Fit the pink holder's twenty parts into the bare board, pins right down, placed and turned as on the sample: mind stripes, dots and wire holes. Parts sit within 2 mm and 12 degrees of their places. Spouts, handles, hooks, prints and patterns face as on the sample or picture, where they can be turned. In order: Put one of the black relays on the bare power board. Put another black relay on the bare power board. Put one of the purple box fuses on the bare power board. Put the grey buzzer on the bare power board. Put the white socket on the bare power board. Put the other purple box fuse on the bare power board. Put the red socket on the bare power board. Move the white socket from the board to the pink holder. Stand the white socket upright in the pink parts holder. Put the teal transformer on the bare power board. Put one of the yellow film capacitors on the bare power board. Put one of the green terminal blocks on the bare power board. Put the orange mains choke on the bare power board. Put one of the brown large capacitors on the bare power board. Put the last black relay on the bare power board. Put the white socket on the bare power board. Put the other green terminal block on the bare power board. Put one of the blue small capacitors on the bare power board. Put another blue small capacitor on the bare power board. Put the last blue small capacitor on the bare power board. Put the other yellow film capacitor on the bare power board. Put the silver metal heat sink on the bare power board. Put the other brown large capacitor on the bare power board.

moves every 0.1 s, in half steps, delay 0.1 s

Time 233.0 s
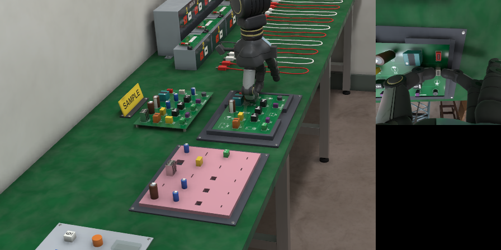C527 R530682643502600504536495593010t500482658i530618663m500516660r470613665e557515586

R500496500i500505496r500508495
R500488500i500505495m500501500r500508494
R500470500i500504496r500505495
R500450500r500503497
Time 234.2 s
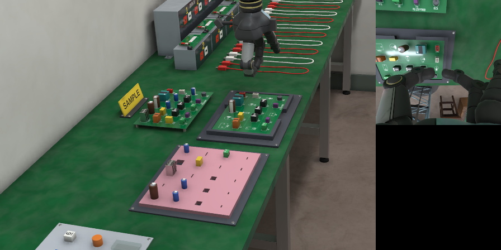C527 R530664643502600504536495593013t500481658i530624657m500517660r470625657e566505577

hold
Rt500497503m500503502
Rt500482514m500518513
Rt500458522m500545521
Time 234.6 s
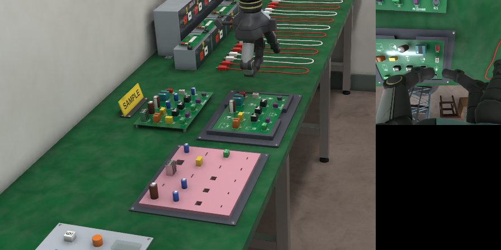C527 R530664643502600504536495593023t500477662i530624657m500522665r470625657e566505577

Rt500441516m500559515
Rt500443505m500552504
Rt500465498m500532497
Rt500481496
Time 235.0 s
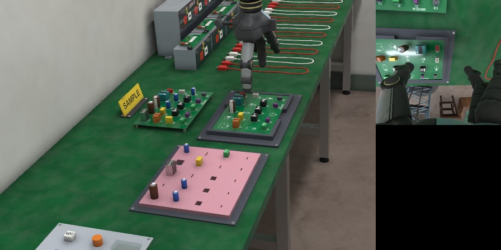C527 R530664643502600504536495593140t500419679i530624657m500582680r470625657e566505577

hold
Rt500496498
R501498497t500502499m500497500
R499500496t500506500m500493500
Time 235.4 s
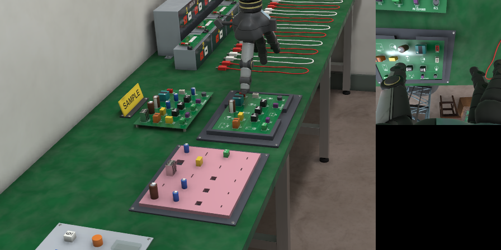C527 R530664643502600504536495593152t500409676i530624657m500589678r470625657e566505577

R495500485t500509500m500490500
R490502470t500510499m500490499
R486500452500498500500t500509499m500490499
R482500439498498501500t500508499m500490499
